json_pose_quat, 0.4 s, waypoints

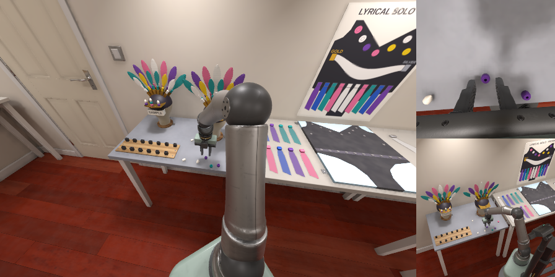R 502 -127 44, 0 0 -100, -59 -80 0, 32. Base. Head -27 40. Camera 8 111 612, 68 -35 -64, -45 -89 0
{"arm": {"position": [0.502, -0.127, 0.044], "rotation": [0.001, 0.950, -0.313, 0.001], "gripper": 0.032}, "base": [0.000, 0.000, 0.000], "head": [-0.472, 0.697]}

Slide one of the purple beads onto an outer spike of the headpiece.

{"arm": {"position": [0.501, -0.127, 0.014], "rotation": [-0.003, 0.950, -0.313, 0.001]}}
